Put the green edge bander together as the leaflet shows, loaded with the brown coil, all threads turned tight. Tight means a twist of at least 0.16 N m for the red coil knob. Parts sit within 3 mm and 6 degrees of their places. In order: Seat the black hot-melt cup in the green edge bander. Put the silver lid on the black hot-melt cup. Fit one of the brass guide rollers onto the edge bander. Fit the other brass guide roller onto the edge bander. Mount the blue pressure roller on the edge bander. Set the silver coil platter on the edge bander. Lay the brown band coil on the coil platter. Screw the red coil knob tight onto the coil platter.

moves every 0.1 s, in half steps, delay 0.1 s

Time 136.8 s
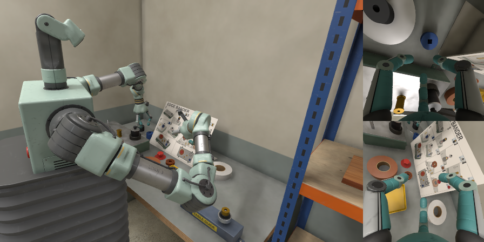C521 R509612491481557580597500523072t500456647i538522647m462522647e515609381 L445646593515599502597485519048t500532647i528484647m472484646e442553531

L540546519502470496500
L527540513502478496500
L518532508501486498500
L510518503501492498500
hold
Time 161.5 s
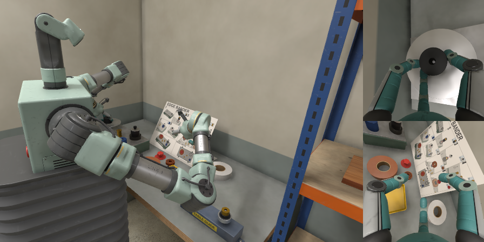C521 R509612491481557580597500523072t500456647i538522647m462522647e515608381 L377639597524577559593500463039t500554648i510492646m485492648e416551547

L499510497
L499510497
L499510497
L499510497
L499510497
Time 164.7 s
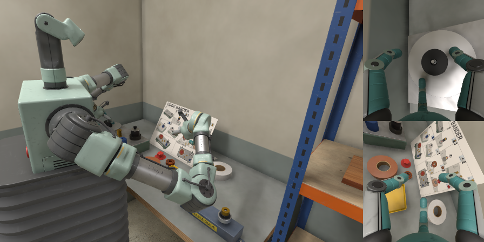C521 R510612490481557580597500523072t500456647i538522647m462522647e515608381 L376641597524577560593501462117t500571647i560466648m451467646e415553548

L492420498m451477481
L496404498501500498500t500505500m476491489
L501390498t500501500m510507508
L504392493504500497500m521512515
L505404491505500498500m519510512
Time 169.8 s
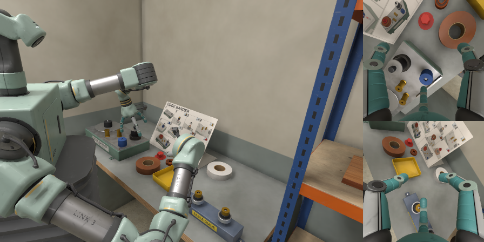C521 R510612438502557582600500497072t500456647i538522647m462522647e487608330 L444628529522597510539501408142t500582646i571459646m429459647e465543466

L563582419492526523500
L558590424493526521500
L554590431495524519500
L549586436496520517500
L540578448496516516500
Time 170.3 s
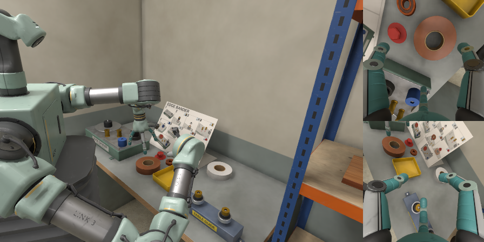C521 R510612438502557582600500497072t500456647i538522647m462522647e487608330 L457645512507600502522501402142t500582646i571459646m429459647e469557449

L528568460497512512500
L519552474
L510538484499506504500
L504522491
hold
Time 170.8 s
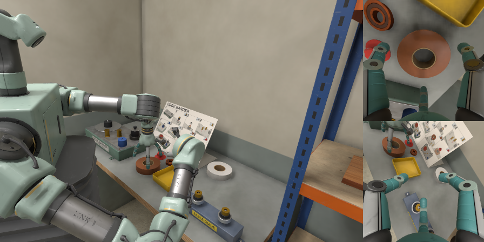C521 R510612438502557582600500497072t500456647i538522647m462522647e487608330 L462658505500600500514500401142t500582646i571459646m429459647e469566443

hold
hold
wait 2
L497498503
hold
L497498503
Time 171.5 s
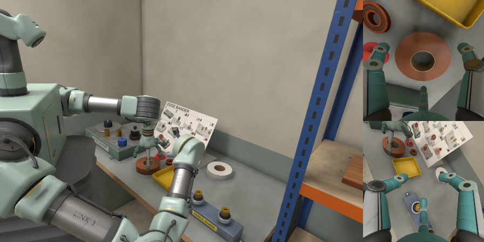C521 R510612438502557582600500497072t500456647i538522647m462522647e487608330 L463659505500600500514500401142t500582646i571459646m429459647e469566444

hold
hold
L498502500
L498508500
L498516500
L498522501
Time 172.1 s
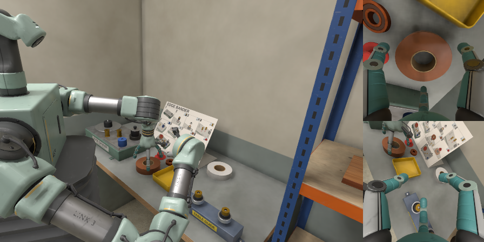C521 R510612438502557582600500497072t500456647i538522647m462522647e487608330 L463660505500600500514500401142t500582646i571459646m429459647e469567444

L498524501
L498524500
L498520500
L498514500
L498508500
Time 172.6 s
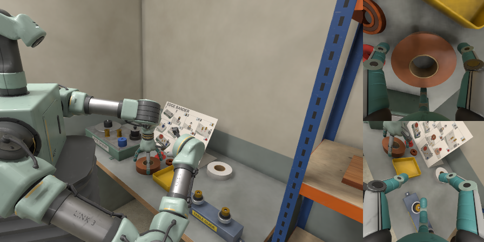C521 R510612438502557582600500497072t500456647i538522647m462522647e487608330 L463665506500600500514500401142t500582646i571459646m429459647e469571445

hold
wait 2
Lt500495500i496502500m504502500
Lt500487500i489506500m511506500
Lt500488500
Lt500490500i491505500m509505500
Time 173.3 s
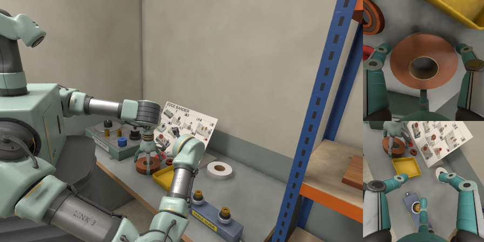C521 R510612438502557582600500497072t500456647i538522647m462522647e487608330 L463665505500600500514500401131t500573647i564463647m436463647e469571445

Lt500500502i496502502m504502502
Lt500491504i484509504m516510504
Lt500480504i472516503m529517503
Lt500477503i470517502m531518502
L498496500t500478502
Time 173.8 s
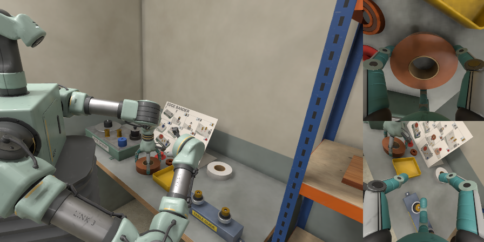C521 R510612438502557582600500497072t500456647i538522647m462522647e487608330 L463665506500600500514500401125t500571648i560466648m439464648e469571445

L498486500m530518501
L496472499m530519501
L495448503i471517501
L490426508500498498500
R496496499 L478404523500492498500
L461396540500486500500
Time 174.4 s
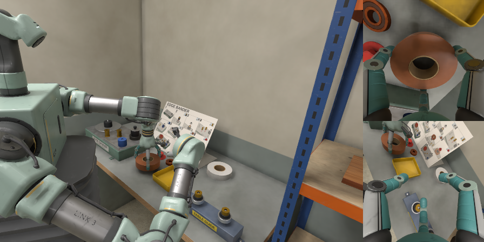C521 R510612438502557582600500497072t500456647i538522647m462522647e487608330 L462656507500600500515500401125t500571648i560465648m439464648e469564445

L444394558500480500500
L435398571500476500500
L428402577500474500500
L425404580500474500500
L420408581500472500500
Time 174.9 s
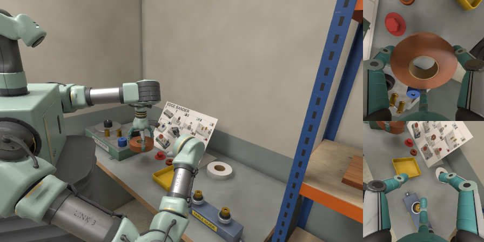C521 R510612438502557582600500497072t500456647i538522647m462522647e487608330 L449636521500600500531500405125t500571648i560465648m439464648e468551458

L419414585500470500500m530520502
L417420587500470500500
L416428591500468502500
L411442594500468502500
L408458599500466500500
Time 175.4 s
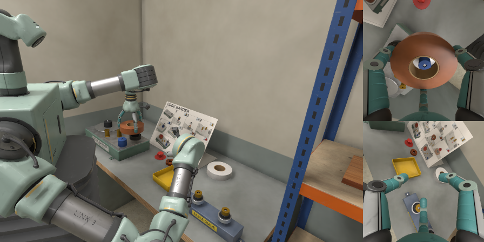C521 R510612438502557582600500497072t500456647i538522647m462522647e487608330 L433621539500600500551500414125t500571648i560465648m439465648e460541478

L405478600500466500500
L403494602502464500500
L403506602502464500500m530521501
L403514600502464500500
L405518600502466500500
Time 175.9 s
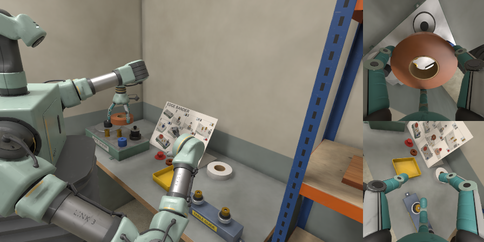C521 R509612438502557582600500497072t500456647i538522647m462522647e487608330 L413620561500600499571500429125t500571648i560465648m438465648e447542502

L405522600502466500500
L405524600502466500500
L406524598502466500500
L409522595502466500500
L415522588502468500500
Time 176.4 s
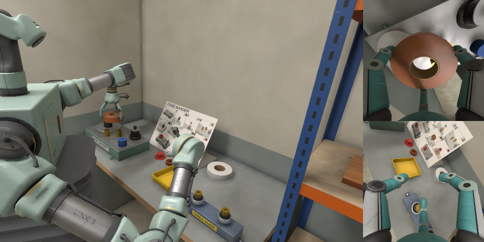C521 R509612438502557582600500497072t500456647i538522647m462522647e487608330 L394626582499600499586500449125t500571648i560465648m438465648e426549522

L429526573502474499500i473518501
L443530556502480499500
L462530538502486499500
L476524523
L487512511502496500500
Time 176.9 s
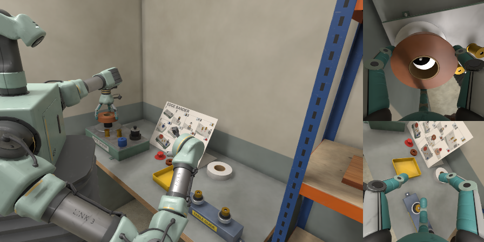C521 R509612438502557582600500497072t500456647i538522647m462522647e487608330 L383633594500600500592500462125t500571648i560466648m438465648e410557531

hold
hold
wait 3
L499494494
L500494492
hold
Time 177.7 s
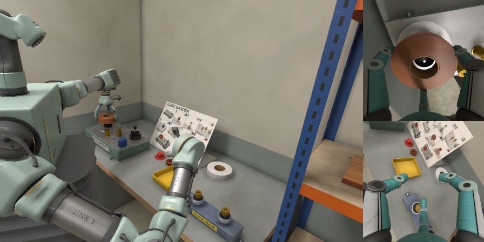C521 R509612438502557582600500497072t500456647i538522647m462522647e487608330 L382634595499600500593501462125t500571648i560466648m438465648e409558532

L499492494
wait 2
Lt499479502m530522501
hold
L499494498
L498496500
L498502500
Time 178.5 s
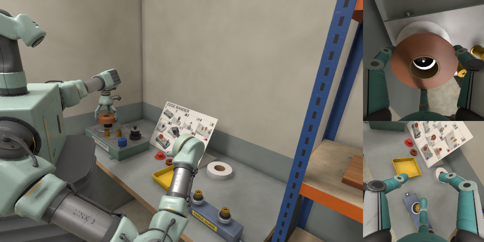C521 R509612438502557582600500497072t500456647i538522647m462522647e487608330 L382635595499600500593501462125t500572648i560466648m438466648e409558532

L496504499
L499508498t499478502i474518501
L499506498
L499508496
L499508496
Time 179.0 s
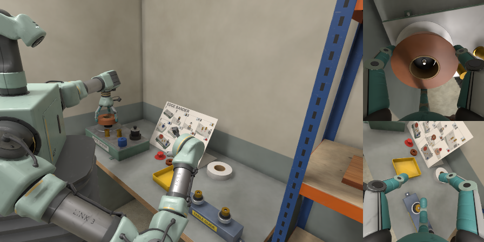C521 R509612438502557582600500497072t500456647i538522647m462522647e487608330 L382637595499600500593501462125t500572648i560467648m438466648e409560532

L499508496t499477503
L499506496t499477503
L499506496t499477503
L497508495t499477502
L497508495t499477502i474517501
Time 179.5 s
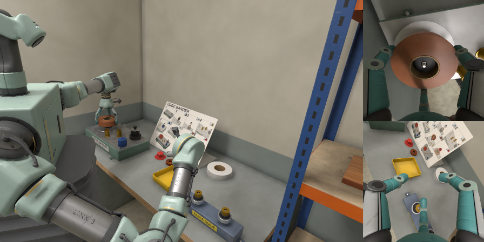C521 R509612438502557582600500497072t500456647i538522647m462522647e487608330 L382640595499600500593501462125t500572648i560467648m439466648e409562532

L499508498t499477503
L499506498t499477503
L499506498t499477503
L499508496t499477502
L499508496t499477502
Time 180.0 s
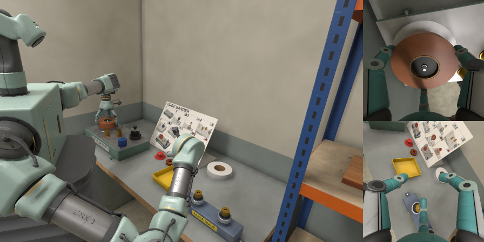C521 R509612438502557582600500497072t500456647i538522647m462522647e487608330 L382643595499600500593501462125t500572648i560467648m439466648e408564532

L499508496t499477502
L499506496t499477503
Lt499477503
L499498496t499477503
Lt499477502
